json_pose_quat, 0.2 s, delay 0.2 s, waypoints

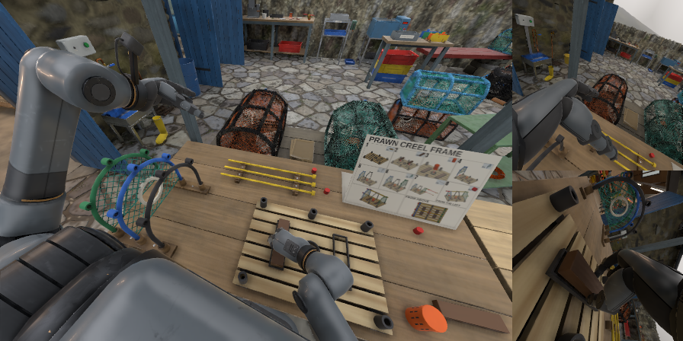R 363 43 57, 55 15 -82, 0 98 18, 19, tips 17 23 123, 26 72 125, 6 45 63, -14 43 56. L 453 368 439, 58 -52 -63, -63 -78 6, 96, tips 17 13 122, 29 -106 123, 6 -107 125, -18 -107 121. Base. Camera 123 33 659, 61 28 -74, 42 -91 0
{"right": {"position": [0.363, 0.043, 0.057], "rotation": [0.288, 0.025, 0.954, 0.084], "gripper": 0.019, "thumb": [0.017, 0.023, 0.123], "index": [0.026, 0.072, 0.125], "middle": [0.006, 0.045, 0.063], "ring": [-0.014, 0.043, 0.056]}, "left": {"position": [0.453, 0.368, 0.439], "rotation": [0.168, 0.855, -0.287, 0.398], "gripper": 0.096, "thumb": [0.017, 0.013, 0.122], "index": [0.029, -0.106, 0.123], "middle": [0.006, -0.107, 0.125], "ring": [-0.018, -0.107, 0.121]}, "base": [0.000, 0.000, 0.000]}

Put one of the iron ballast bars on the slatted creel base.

{"right": {"position": [0.362, 0.043, 0.050], "rotation": [0.288, 0.026, 0.954, 0.085], "gripper": 0.003, "thumb": [0.026, 0.069, 0.101], "index": [0.022, 0.023, 0.097], "middle": [0.006, 0.044, 0.064], "ring": [-0.013, 0.043, 0.056]}}
